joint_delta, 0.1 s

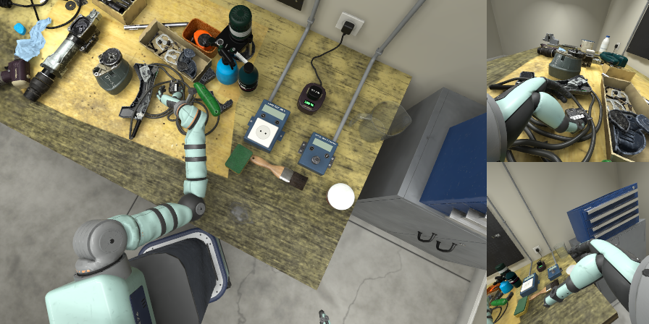R joints 47 46 -7 123 -129 75 -120, 471 -88 344, -3 93 -37, 100 5 3, 81, tips 13 -10 103, 18 89 104, 3 90 105. L joints 47 5 82 91 -64 -69 135, 305 703 54, 23 78 -59, 96 -29 0, 47, tips 13 -10 104, 18 -69 105, 4 -69 105. Torso joints 264. Camera 417 192 1098, 5 16 -99, 95 -31 0

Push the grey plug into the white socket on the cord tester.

L486512505453489515537499t500500500i500500500m500500500
